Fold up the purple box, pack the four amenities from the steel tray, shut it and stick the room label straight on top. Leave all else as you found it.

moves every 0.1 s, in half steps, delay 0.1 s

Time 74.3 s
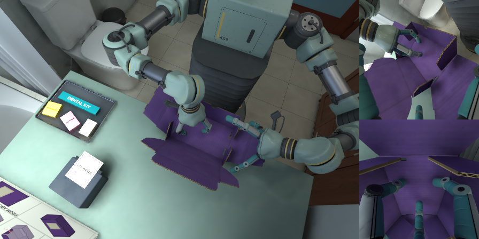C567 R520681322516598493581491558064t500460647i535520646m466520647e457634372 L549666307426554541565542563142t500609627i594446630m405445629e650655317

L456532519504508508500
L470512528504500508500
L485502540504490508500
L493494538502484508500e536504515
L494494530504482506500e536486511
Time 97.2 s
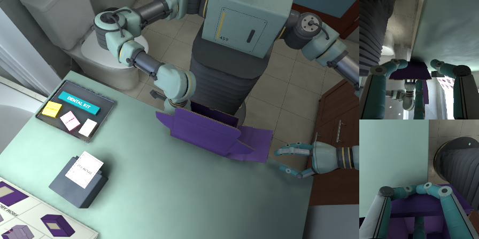C567 R504681329500600500584501555005t500487641i507497639m490506640e452622378 L591673292427567517513538408056t500536647i531482646m469482647e679648334

hold
hold
hold
R496504500502502500500
R492502496502504500500
R486502492500508500500
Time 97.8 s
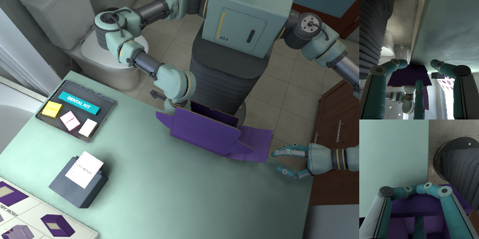C567 R504681329500600500584500554005t500488641i507497639m490506640e452622377 L591674292427567517513538408056t500536647i531482646m469482647e679648335

R482504488500512500500
R484504492m521481482
hold
hold
Ri481502489
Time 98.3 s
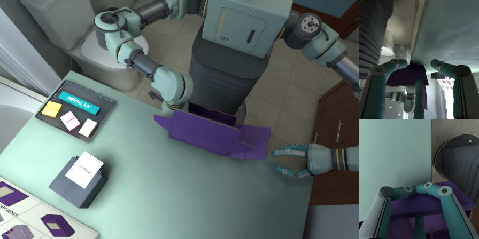C567 R502681327500600500587500550005t500488641i508497639m491507640e452622378 L591674292427567517513538408056t500536647i531482646m469482647e679648335

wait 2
Rm520480482 L498510532500514500500t500504500i504498500m496498500
L495522558500526500500
L471520568500526506500m497498500
L441506561502516510500
L415492547504506516500
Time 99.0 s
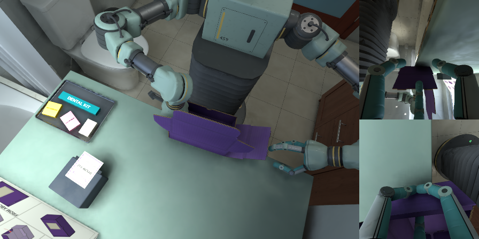C567 R501681327500600500587500550005t500488641i507497639m491507640e452622378 L588677300428565525502538407064t500540647i535480646m466480647e679650335

L405486541506502516500
Rm520479482 L406484535506502514500e462520471
L414484533504500512500e464514473
Ri481503489 L422484529502500510500
L428484525502500508500
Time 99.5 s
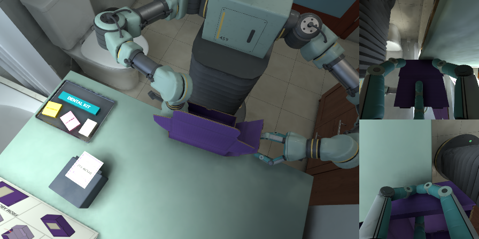C567 R501681327500600500587500550005t500488641i507497639m491507640e452622378 L571674307423558528498541409064t500540647i535480646m466480647e673653330

Rt500513493 L444488507502506504500
L460492487502512502500m499499500
L474496468500516500500
R498504502t500513492 L479496464500518500500
L478492476500514500500m498500500
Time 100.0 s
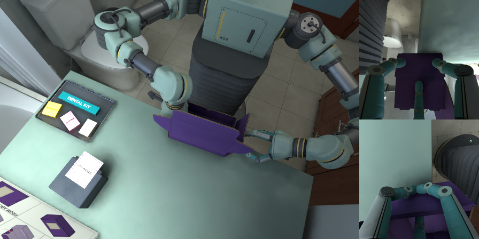C567 R501681327500600500587500550005t500488641i508497639m491507640e452622378 L563673304424556534490542410064t500540647i535480646m466480647e664654324

Ri480503489 L474486492t500499500i499500500m500501500
L472486506i499501500
L472486512m499501500
L472492516
L470496516
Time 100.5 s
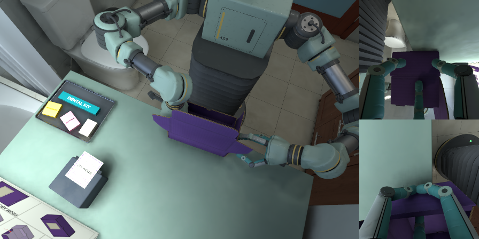C567 R501681327500600500587500550005t500488641i507497639m491507640e452622378 L559671304425556537487542410061t500539647i534480646m468481646e659654321

L470500516m497499501
L468504516m495497502
L474506516m492496503
Ri480504489m519478482 Lm489494503
L486504510m487493504
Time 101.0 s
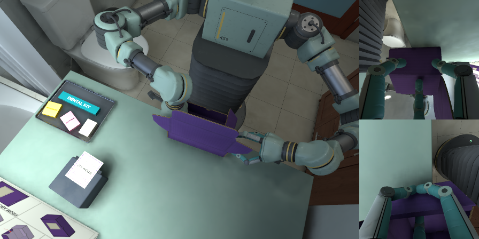C567 R501681327499600500587501549005t500488641i508497639m491507640e452622378 L555671306425555536487542410058t500539647i534481646m472484644e657655320

Lm490494503
Lm494496502
hold
Lm500499500
Lm502500500
L498500504498498498500m503501500
